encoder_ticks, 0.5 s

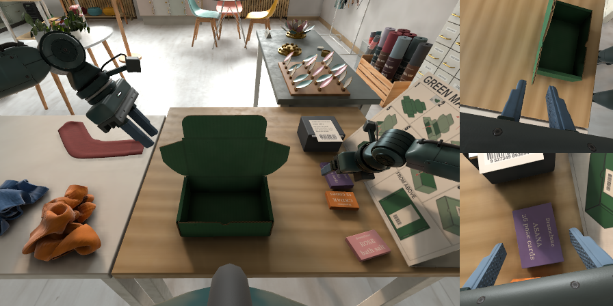R joints 71 60 -92 96 57 -50 46, 554 -323 43, 49 2 -87, 5 -100 0, 92. L joints 88 51 -84 90 113 -75 -53, 509 181 208, 1 -50 -86, -100 -1 0, 30. Torso joints 415. Base. Head 0 43. Camera 112 0 528, 73 0 -68, 0 -100 0
2860,2731,1002,3138,2696,1478,2566,92,3053,2626,1088,3067,3328,1193,1447,30,415,0,0,2048,2048,2538

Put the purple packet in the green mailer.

2833,2688,1000,3064,2692,1515,2551,92,3052,2625,1088,3066,3328,1193,1446,30,415,0,0,2048,2048,2538
